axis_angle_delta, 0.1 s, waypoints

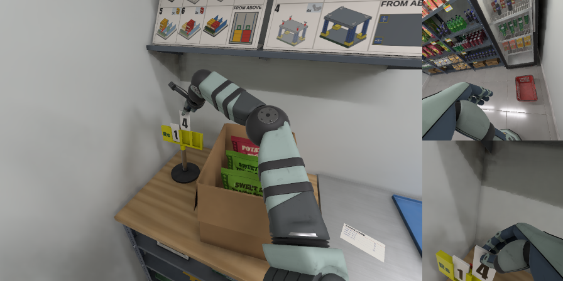R 671 -501 1262, 57 21 -80, 37 -93 2, 0, tips 12 32 105, 20 46 105, 5 45 105, -9 37 47. L 201 474 1459, 36 5 -93, 83 -47 30, 81, tips 13 10 103, 18 -89 104, 3 -89 105, -11 -90 102. Base. Head -47 33. Camera 115 -67 1575, 57 -61 -54, -73 -68 0

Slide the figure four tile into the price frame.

right position: 0.0 0.0 -0.6; gripper: 0.0; thumb: 0.1 1.3 -0.5; index: -0.1 -0.5 -0.1; middle: -0.1 -0.6 -0.3; ring: 0.0 -0.1 0.1
left position: 0.0 0.0 0.0; rotation: -0.39 0.61 0.69 0.2
base: 0.0 0.0 0.0
